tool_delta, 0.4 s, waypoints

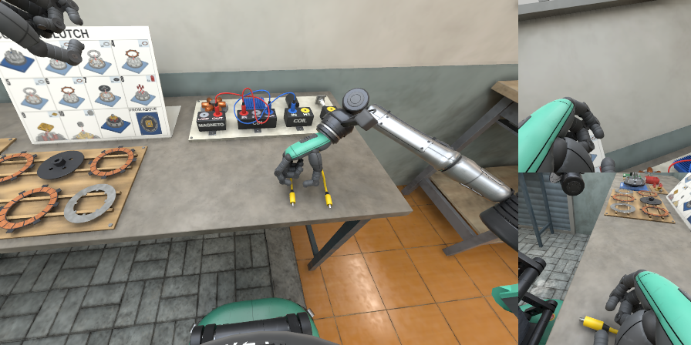R 98 371 257, -4 85 -52, -100 0 7, 14, tips 17 27 106, 17 68 107, 6 43 75, -10 40 66, -21 39 60. L -275 95 352, 45 66 60, 10 63 -77, 14, tips 17 -26 106, 17 -67 108, 7 -43 74, -10 -40 66, -21 -39 59. Base. Head -6 42. Camera 405, 1 77 63, 100 -2 0

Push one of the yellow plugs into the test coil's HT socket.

R497510529500500500501t500500500i500500500m500500500r500499500l501500500 L500500500500500500501t500500500i500499500m500500500r500500500l500500500 B500500500
